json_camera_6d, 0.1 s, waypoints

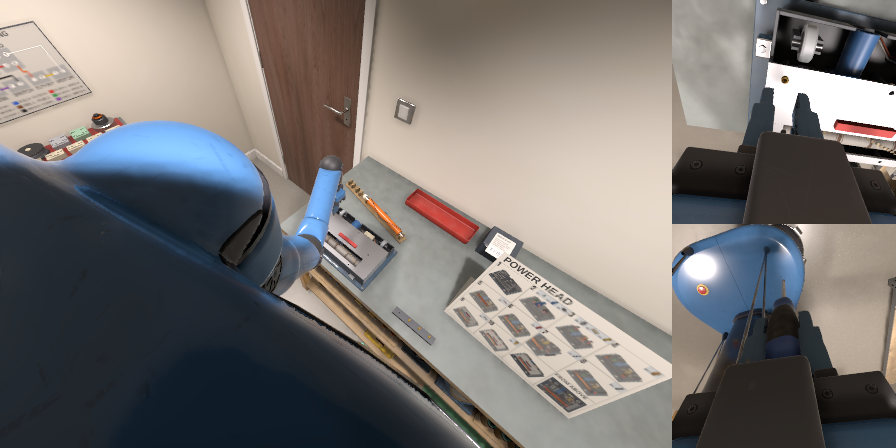R 234 639 691, 0 56 83, 66 63 -42, 30. L -15 -65 986, 0 56 83, 73 57 -38, 22. Base. Head 44 56. Camera 1728, 0 -56 -83
{"right": {"position": [0.234, 0.639, 0.691], "rotation": [0.754, -0.547, 0.365, 0.657, 0.626, -0.420], "gripper": 0.030}, "left": {"position": [-0.015, -0.065, 0.986], "rotation": [0.685, -0.605, 0.405, 0.728, 0.569, -0.382], "gripper": 0.022}, "base": [0.000, 0.000, 0.000], "head": [0.767, 0.979]}

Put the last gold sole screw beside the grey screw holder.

{"right": {"position": [0.234, 0.639, 0.691], "rotation": [0.753, -0.546, 0.366, 0.658, 0.621, -0.426], "gripper": 0.000}, "left": {"position": [-0.015, -0.053, 1.003], "rotation": [0.685, -0.606, 0.405, 0.728, 0.569, -0.382], "gripper": 0.022}, "base": [0.000, 0.000, 0.000], "head": [0.754, 0.978]}
